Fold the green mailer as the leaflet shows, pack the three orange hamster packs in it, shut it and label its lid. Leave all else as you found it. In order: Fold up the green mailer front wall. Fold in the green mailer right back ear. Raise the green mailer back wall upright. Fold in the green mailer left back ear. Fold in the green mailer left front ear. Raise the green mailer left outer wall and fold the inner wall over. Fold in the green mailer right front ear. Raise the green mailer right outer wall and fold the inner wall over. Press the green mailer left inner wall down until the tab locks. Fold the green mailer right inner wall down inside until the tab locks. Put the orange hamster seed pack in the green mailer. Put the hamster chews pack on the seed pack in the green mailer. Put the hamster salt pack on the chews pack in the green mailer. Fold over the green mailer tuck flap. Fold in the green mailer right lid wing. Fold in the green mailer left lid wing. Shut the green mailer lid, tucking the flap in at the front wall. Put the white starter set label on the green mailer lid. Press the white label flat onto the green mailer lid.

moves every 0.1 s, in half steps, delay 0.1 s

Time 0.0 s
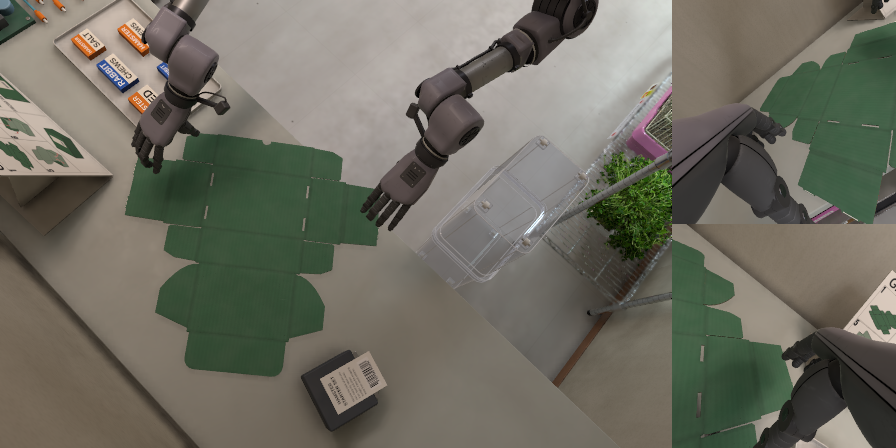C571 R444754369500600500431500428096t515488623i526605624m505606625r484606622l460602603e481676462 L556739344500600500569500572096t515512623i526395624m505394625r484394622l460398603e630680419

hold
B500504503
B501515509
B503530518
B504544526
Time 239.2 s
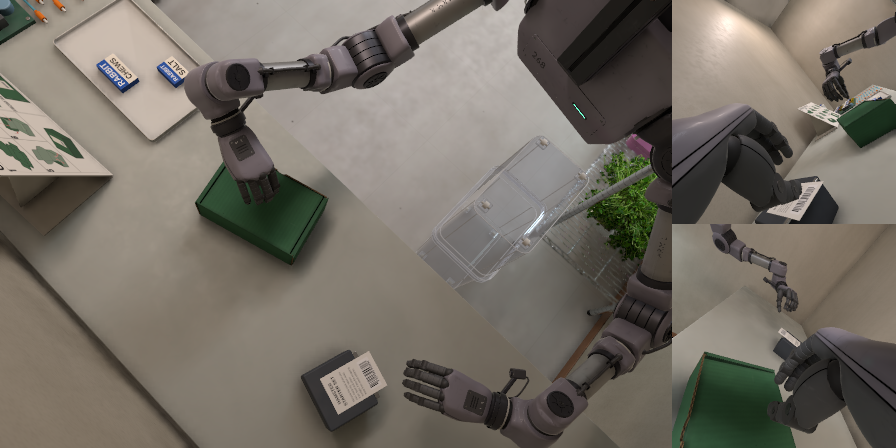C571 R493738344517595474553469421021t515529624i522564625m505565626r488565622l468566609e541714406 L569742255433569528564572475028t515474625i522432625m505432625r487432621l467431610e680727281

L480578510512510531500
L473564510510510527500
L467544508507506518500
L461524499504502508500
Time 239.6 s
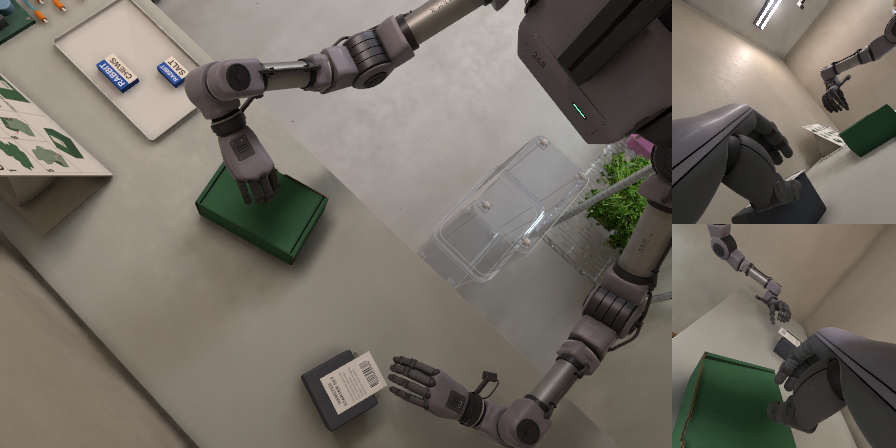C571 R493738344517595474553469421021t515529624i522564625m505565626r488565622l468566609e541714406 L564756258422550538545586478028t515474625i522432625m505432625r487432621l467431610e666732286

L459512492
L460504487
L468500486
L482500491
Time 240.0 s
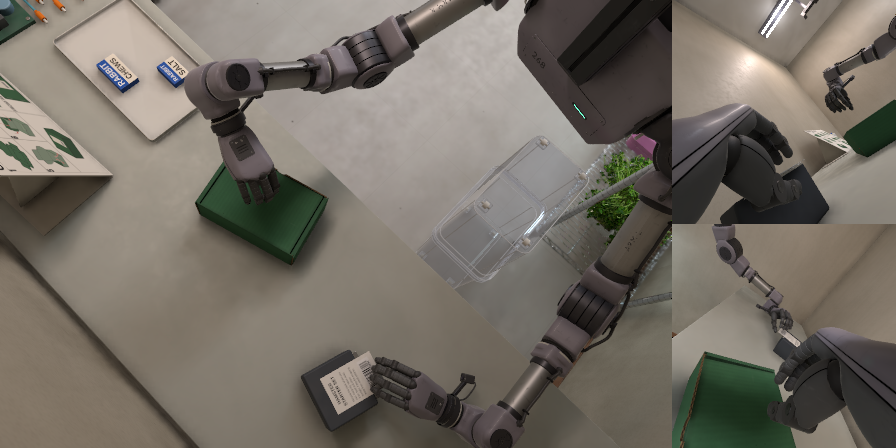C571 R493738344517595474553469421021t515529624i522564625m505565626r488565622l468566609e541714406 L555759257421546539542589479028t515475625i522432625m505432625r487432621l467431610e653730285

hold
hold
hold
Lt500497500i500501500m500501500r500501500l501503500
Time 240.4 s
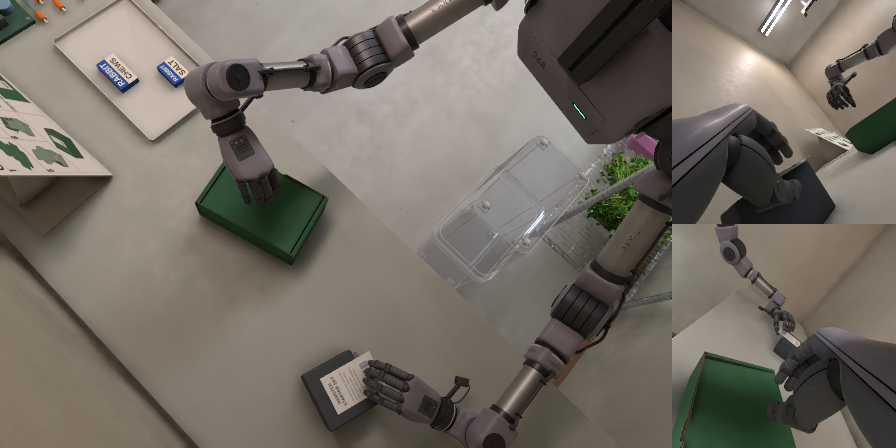C571 R493738344517595474553469421021t515529624i522564625m505565626r488565622l468566609e541714406 L553759256421547539542588479028t515474625i522432625m505432625r487432621l467431610e649729284

Lt500494500i500504500m500504500r500504500l501506500
Lm500504500
Lt500495500i500504500m500504500r500504500l501506500
Lt500495500i500504500m500504500r500504500l501506500
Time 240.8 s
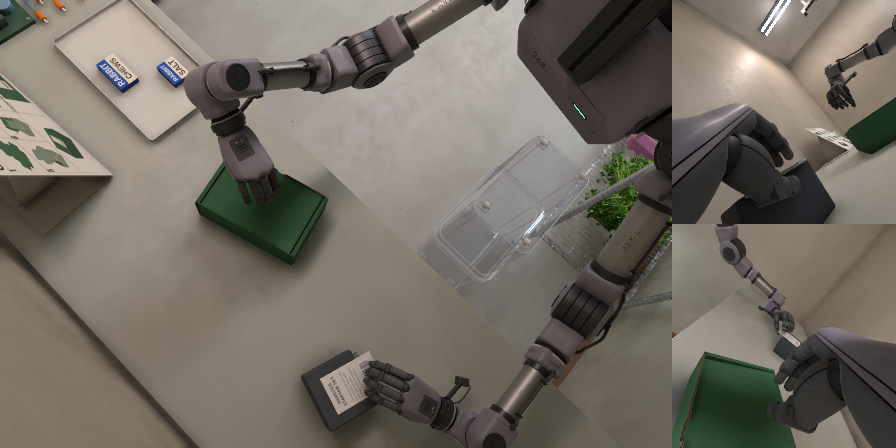C571 R493738344517595474553469421021t515529624i522564625m505565626r488565622l468566609e541714406 L553759256421547539542588479019t515469625i522435625m505436625r488436621l468436610e649729284

Lt500495500i500504500m500504500r500504500l501507500
Lt500495500i500505500m500504500r500504500l501507499
Lt500495500i500505500m500505500r500504500l501506499
Lt500495500i500505500m500505500r500504500
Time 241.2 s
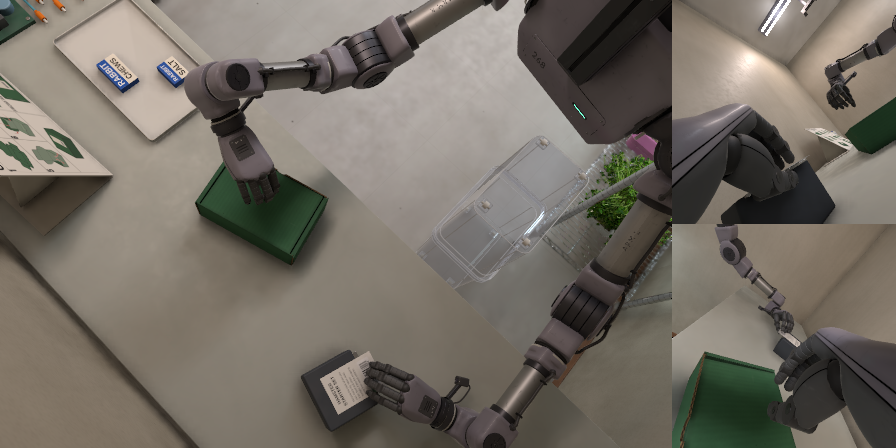C571 R493738344517595474553469421021t515529624i522564625m505565626r488565622l468566609e541714406 L553759256421547539542588479008t515463625i522441625m505441625r488441621l470445609e649729284

Lt500495500i500505500m500505500r500504500
Lt500499500i500505500m500501500r500505500
Lt500495498i500502499r500505500
L498498499t501490496i500503498m500502498
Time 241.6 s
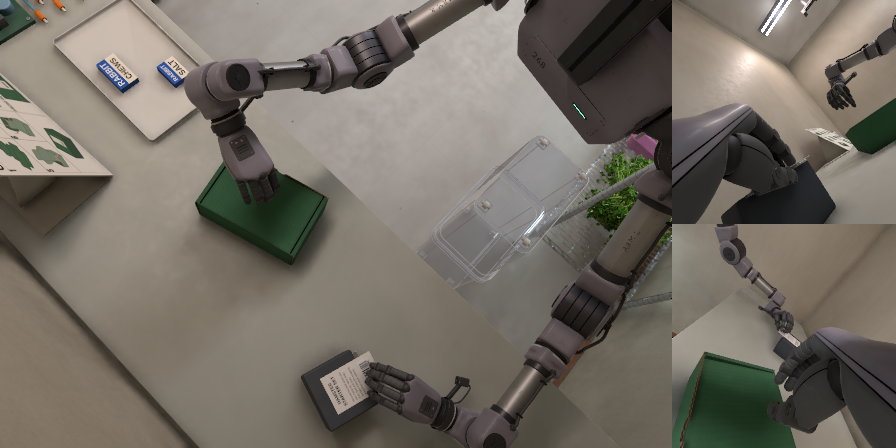C571 R493738344517595474553469421021t515529624i522564625m505565626r488565622l468566609e541714406 L553759256421547539542588479003t515461625i521444626m505444626r489446622l471447609e650729284

L500488500t501486495i500505497m500503498r500502499
L502474501t501489496i499507497r500502499
L509448504508500503500t501491497
L520428510518500509500
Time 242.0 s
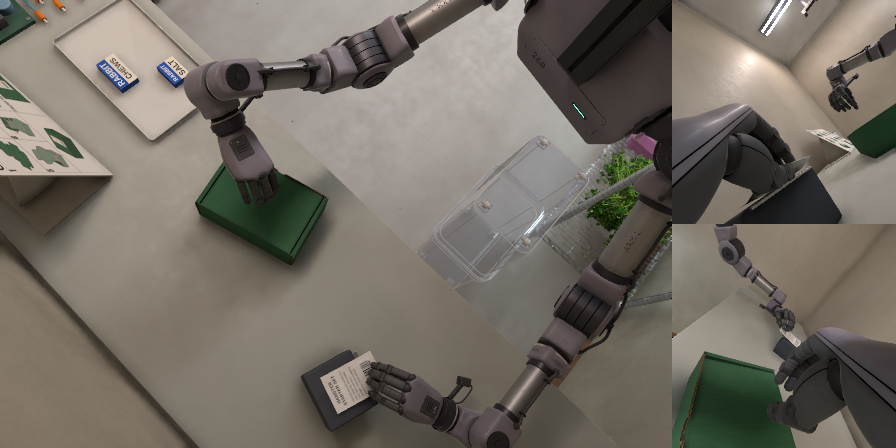C571 R493738344517595474553469421021t515529624i522564625m505565626r488565622l468566609e541714406 L553755256421547539542588480000t515456623i521444625m505445624r489448621l471447609e651730284

L529418514531498515500t501494498
L532422517537496520500r500502499
L521436525533494519500
L503450537528492516500
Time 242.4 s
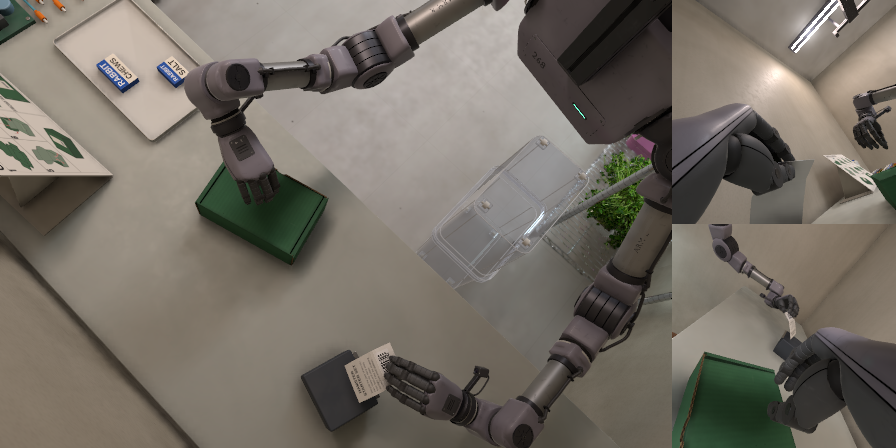C571 R493738344517595474553469421021t515529624i522564625m505565626r488565622l468566609e541714406 L559737259416528546532595501000t515456623i521444625m505445624r489448621l471447609e664732285

L474468555517490510500
L452482571508492503500
L442486581504492501500
L444486578503492500500
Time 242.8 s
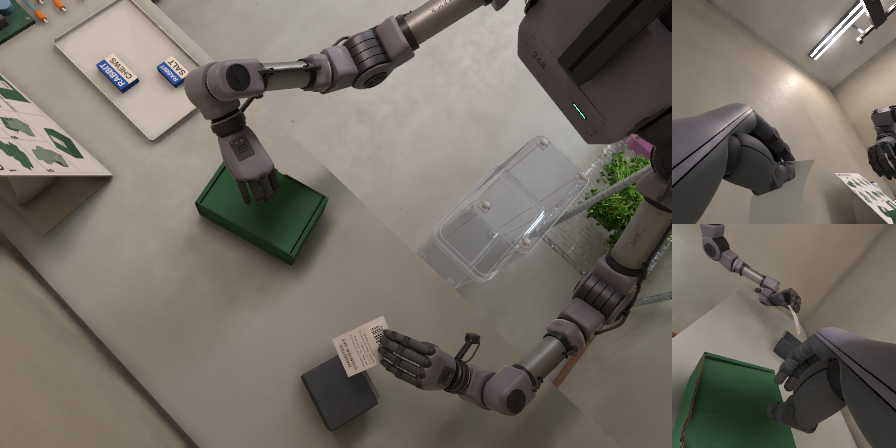C571 R493738344517595474553469421021t515529624i522564625m505565626r488565622l468566609e541714406 L552731272412519543527596513000t515456623i521444625m505445624r489449621l471447609e668738293

L454488568
L463490553500496500500
L481494526
L494498508
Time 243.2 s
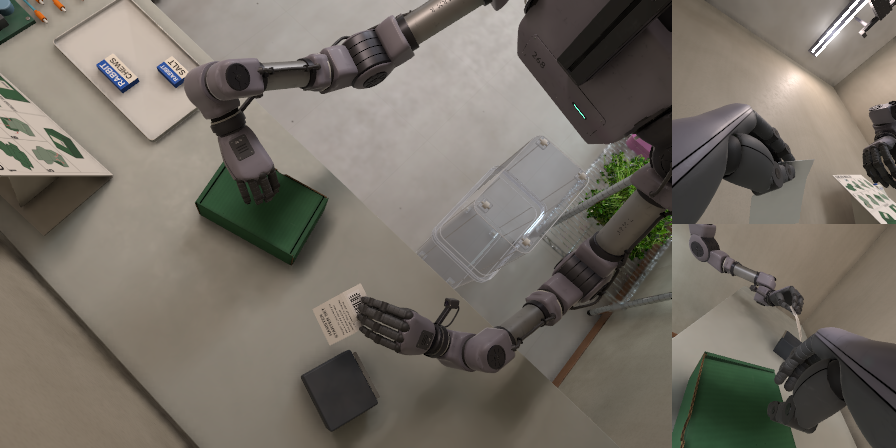C571 R493738344517595474553469421021t515529624i522564625m505565626r488565622l468566609e541714406 L543728285410518540526595515000t515456623i521444625m505445624r489449621l471447609e662744305

hold
hold
B500499500
B500495503
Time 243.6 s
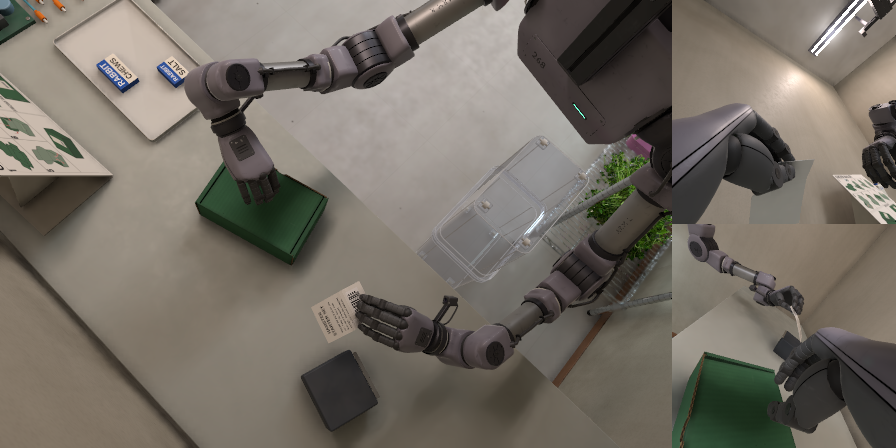C571 R493738344517595474553469421021t515529624i522564625m505565626r488565622l468566609e541714406 L542728286410519539526595515000t515456623i521444625m505445624r489449621l471447609e662745306

B499488507
B499479512
B499471517
B499463523
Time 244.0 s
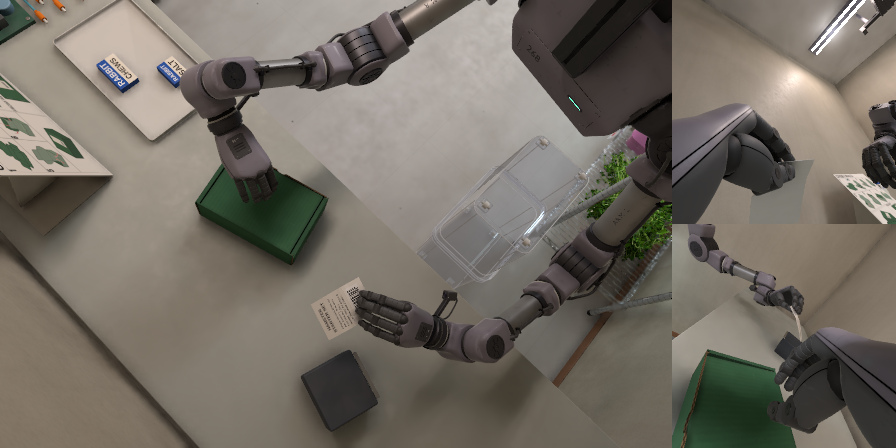C571 R492738345518595475555469422021t515529624i522564625m505565626r488565622l468566609e538714408 L542728288409519537526595515000t515456623i521444625m505445624r489449621l471447609e661745310

B499455527
B499448531
B499443534
B499438538
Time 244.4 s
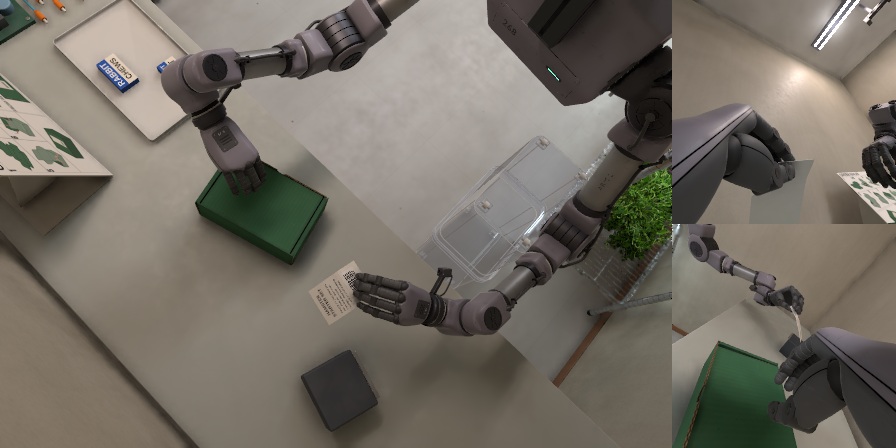C571 R485738350520595476561469427021t515529624i522564625m505565626r488565622l468566609e528714415 L541728297406519529524595517000t515456623i521444625m505445624r489449621l471447609e658745328

B499436539
B499433541
B499431542
B499430542
